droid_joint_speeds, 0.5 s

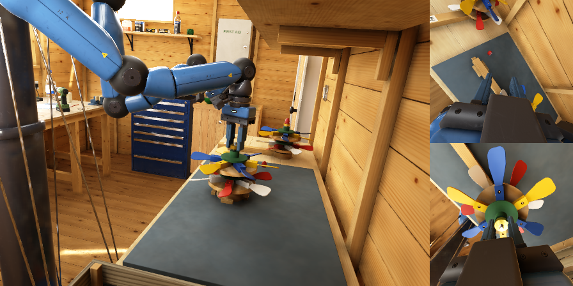R joints -38 43 59 0 -102 -28, 550 148 189, 0 0 -100, 91 -41 0, 29. L joints 20 -2 129 1 -84 30, 505 370 255, 65 23 -73, 63 -69 34, 41. Torso joints 836. Base. Camera 660 -696 432, -20 94 -27, 97 22 8

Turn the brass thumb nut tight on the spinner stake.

[0.00, 0.00, -0.01, 0.00, 0.00, 2.07, 1.00, 0.00, 0.00, 0.00, 0.00, 0.00, 0.00, 0.57, 0.000, 0.000, 0.000, 0.000]
